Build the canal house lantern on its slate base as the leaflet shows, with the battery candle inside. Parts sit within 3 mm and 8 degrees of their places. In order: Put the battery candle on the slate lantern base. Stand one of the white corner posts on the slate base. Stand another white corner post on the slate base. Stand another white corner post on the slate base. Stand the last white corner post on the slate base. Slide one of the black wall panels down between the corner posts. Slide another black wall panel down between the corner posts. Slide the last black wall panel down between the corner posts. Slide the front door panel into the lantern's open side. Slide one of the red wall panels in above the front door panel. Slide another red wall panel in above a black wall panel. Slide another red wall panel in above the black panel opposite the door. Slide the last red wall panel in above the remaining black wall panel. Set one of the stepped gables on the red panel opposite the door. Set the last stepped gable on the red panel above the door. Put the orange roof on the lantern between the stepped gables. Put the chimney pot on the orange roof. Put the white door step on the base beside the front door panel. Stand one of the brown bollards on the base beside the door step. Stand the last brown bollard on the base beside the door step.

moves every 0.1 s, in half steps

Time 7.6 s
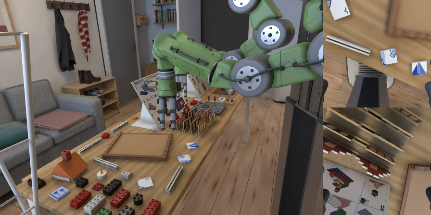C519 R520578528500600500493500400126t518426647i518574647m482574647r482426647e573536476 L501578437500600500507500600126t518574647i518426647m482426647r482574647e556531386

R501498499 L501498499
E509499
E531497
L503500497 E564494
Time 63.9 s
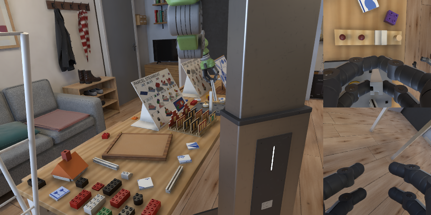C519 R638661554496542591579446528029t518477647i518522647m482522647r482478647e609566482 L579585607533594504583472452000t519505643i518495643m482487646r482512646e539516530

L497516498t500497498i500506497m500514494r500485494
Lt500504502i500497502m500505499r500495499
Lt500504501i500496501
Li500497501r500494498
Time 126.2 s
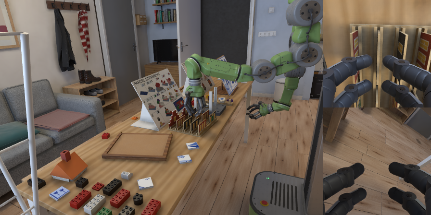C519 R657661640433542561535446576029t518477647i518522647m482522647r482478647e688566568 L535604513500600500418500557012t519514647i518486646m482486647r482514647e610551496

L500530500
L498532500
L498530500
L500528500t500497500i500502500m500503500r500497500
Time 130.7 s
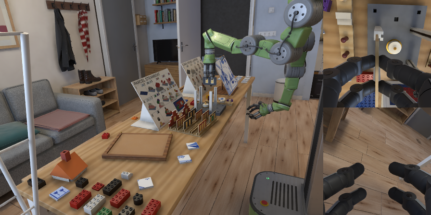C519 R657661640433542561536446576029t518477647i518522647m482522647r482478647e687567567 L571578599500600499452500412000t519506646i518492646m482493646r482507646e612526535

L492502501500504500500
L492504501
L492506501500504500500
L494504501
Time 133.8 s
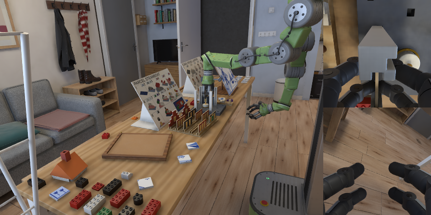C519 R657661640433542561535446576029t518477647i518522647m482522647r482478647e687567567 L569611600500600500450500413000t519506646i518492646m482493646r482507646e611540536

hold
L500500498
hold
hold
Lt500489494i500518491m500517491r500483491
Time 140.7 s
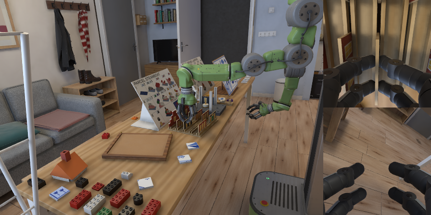C519 R657661640433542561535446576029t518477647i518522647m482522647r482478647e688566568 L526615519500600500582500443000t519507646i518492646m482493646r482507646e600544500

L502496500t500484492
L502482500
L502466500
L502450500
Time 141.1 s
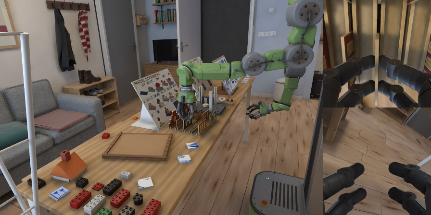C519 R657661640433542561535446576029t518477647i518522647m482522647r482478647e688566568 L526612519500600500582500443000t519506646i518492646m482493646r482507646e600542500

L502438500
L502430502
L505426507
L511416527500498500500
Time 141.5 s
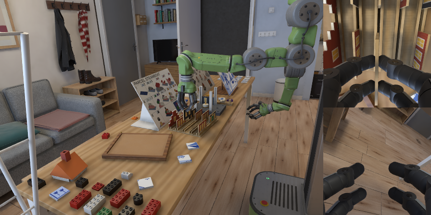C519 R657661640433542561535445576029t518477647i518522647m482522647r482478647e688566568 L526598520499600500582501443000t519506646i518492646m482493646r482507646e601536500

L520408550500496498500
L530410581500496498500e502458532
L536418604e501470542
L542432618500496500500e500472550
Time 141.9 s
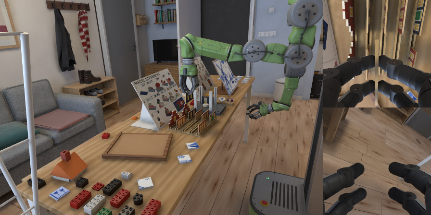C519 R657661640433542561535445576029t518477647i518522647m482522647r482478647e688566568 L531579536499600500584500445000t519506646i518492646m482493646r482507646e602528506

L545444624e498474555
L545456628500496498500e497474561
L547466627500494498500e495474565
L547476629e496480567
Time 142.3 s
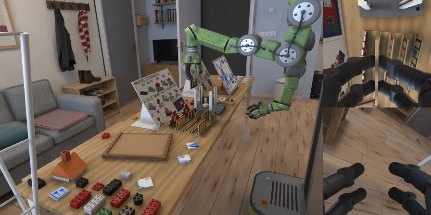C519 R657661640433542561535446576029t518477647i518522647m482522647r482478647e688566568 L541569563500600499586499448000t519506646i518492646m482493646r482507646e602522519

L548486631502496500500e498482571
L545500628502496500500e498482571
Re500500502 L542514616502496500500e498498569
Re500500504 L532530585e500516550
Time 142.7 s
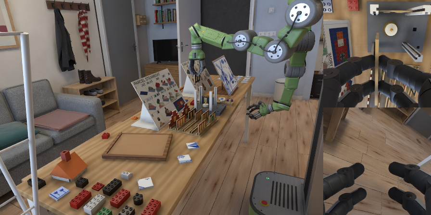C519 R657661640433542561535446576029t518477647i518522647m482522647r482478647e688566568 L550569590501600498587499451000t519506646i518492646m482493646r482507646e601519535

L518538552504498502500
L509538523
L502532504
L500518496
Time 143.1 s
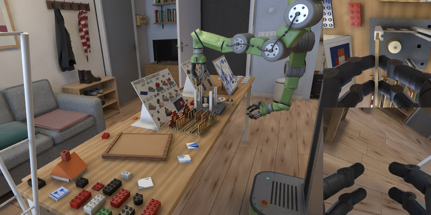C519 R657661640433542561535446576029t518477647i518522647m482522647r482478647e688566568 L553577598500600500587500452000t519506646i518492646m482493646r482507646e602523539

L500506496
hold
hold
hold
hold
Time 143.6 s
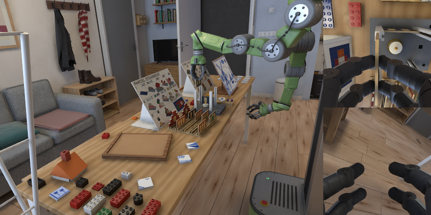C519 R657661640433542561535446576029t518477647i518522647m482522647r482478647e688566568 L553578598500600500587500451000t519506646i518492646m482493646r482507646e602524538

L502498496
L501498494
hold
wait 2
L500498496
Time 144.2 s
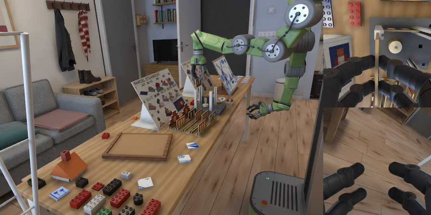C519 R657661640433542561535446576029t518477647i518522647m482522647r482478647e688566568 L553578597500600500587500451000t519506646i518492646m482493646r482507646e602524538

L499500492
L499502490
L499504488
L499504488
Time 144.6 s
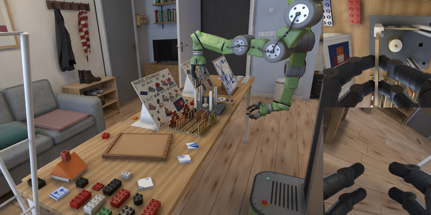C519 R657661640433542561535446576029t518477647i518522647m482522647r482478647e688566568 L552579596500600500587500451000t519506646i518492646m482493646r482507646e602525537

L499504490
L499504494
L502506498
L502508498
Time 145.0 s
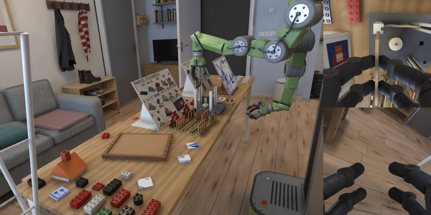C519 R657661640433542561535446576029t518477647i518522647m482522647r482478647e688566568 L552580595500600500587500452000t519506646i518492646m482493646r482507646e602526536

L502510498
L502510498
L502506498
hold
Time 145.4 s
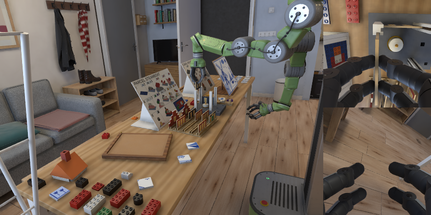C519 R657661640433542561535446576029t518477647i518522647m482522647r482478647e688566568 L552582595500600500587500451000t519506646i518492646m482493646r482507646e602527536

hold
L502514498
L502530498i500523487m500523488r500477488
L502550498
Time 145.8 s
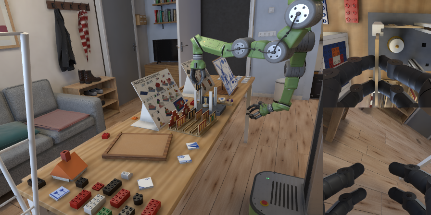C519 R657661640433542561535446576029t518477647i518522647m482522647r482478647e688566568 L552585595500600500587500452000t519506646i518492646m482493646r482507646e602529536

L502564498500500502500
L502572498
L502570498
L502566496502502502500
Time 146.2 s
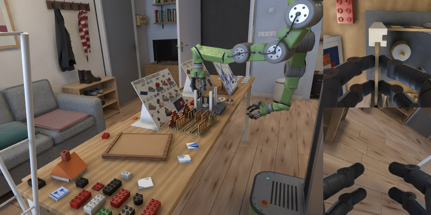C519 R657661640433542561535446576029t518477647i518522647m482522647r482478647e688566568 L552600595500600500588500452000t519506646i518492646m482493646r482507646e602535536

L502560496
L502544498
L500524498
L500512498
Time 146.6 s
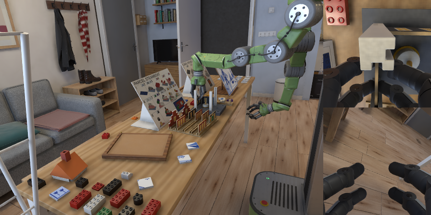C519 R657661640433542561535446576029t518477647i518522647m482522647r482478647e688566568 L552610595499600500587501451000t519506646i518492646m482493646r482507646e602539536

L502506498
L502502500500500502500
hold
L502498498
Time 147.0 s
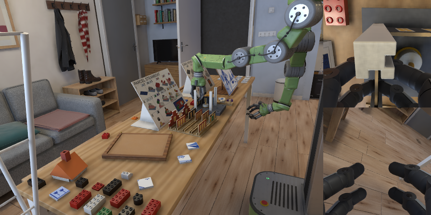C519 R657661640433542561535446576029t518477647i518522647m482522647r482478647e688566568 L552611595498600500587502451000t519506646i518492646m482493646r482507646e603540536

hold
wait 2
Lt500489494i500517491m500517492r500484492
Lt500497499i500505498m500505498r500495498
Lt500501500i500499500m500499500r500501500
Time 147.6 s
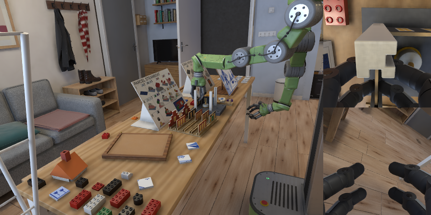C519 R657661640433542561535446576029t518477647i518522647m482522647r482478647e688566568 L552611595498600500587502451000t519508646i518491646m482491647r482508646e603540536

Lt500501500i500499500m500499500r500501500
Lt500502500i500498500m500498500r500502500
Lt500502500i500498500m500498500r500502500
Lt500505500i500496500m500496500r500505500
Li500496500m500496500
hold
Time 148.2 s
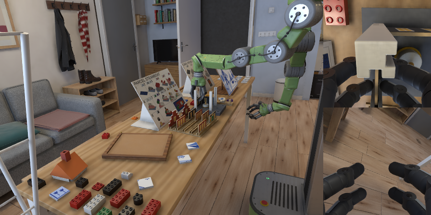C519 R657661640433542561535446576029t518477647i518522647m482522647r482478647e688566568 L552611595498600500587502451009t519513646i518487646m482487647r482512646e603540536

Lr500502500
L502496498t500501500
L502484498
L502470498
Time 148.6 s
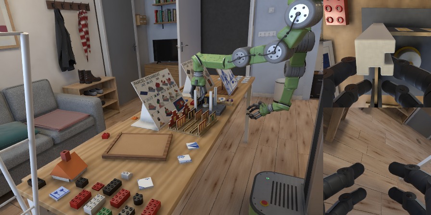C519 R657661640433542561535446576029t518477647i518522647m482522647r482478647e688566568 L552610594498600500587502451012t519514646i518486646m482486647r482514646e603539536

L502454498
L502442498
L502438498
L500438498
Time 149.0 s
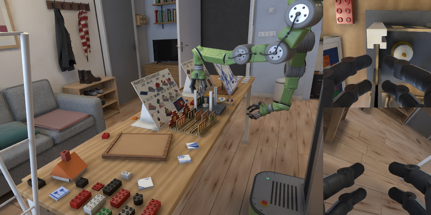C519 R657661640433542561535446576029t518477647i518522647m482522647r482478647e688566568 L552599595498600501587502451012t519514646i518486646m482486647r482514647e603535535

Re500500502 L500438498e496478504
L502436498e496476502
Re498502496 L501438494500500500500e498474500
L498440486e499476494
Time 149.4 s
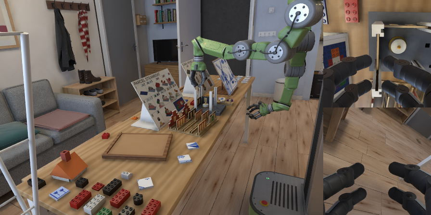C519 R657661640433542561535446576029t518477647i518522647m482522647r482478647e688566568 L552585594498600501587502451013t519514646i518486646m482486647r482514647e603530535

L494448464502502502500e502492480
L487458441502504504500
L477478410505504505500
L471498389505504507500
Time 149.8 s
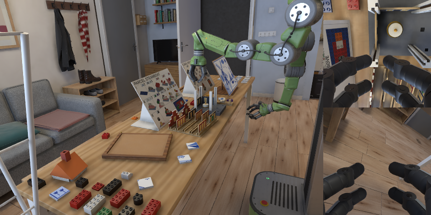C519 R657661640433542561536446576029t518477647i518522647m482522647r482478647e688566568 L549577583495600504586506449013t519514646i518486646m482486647r482514647e605531527

L470522381505506507500
L468542383505506507500
L470562397503506508500
L474576418503506508500
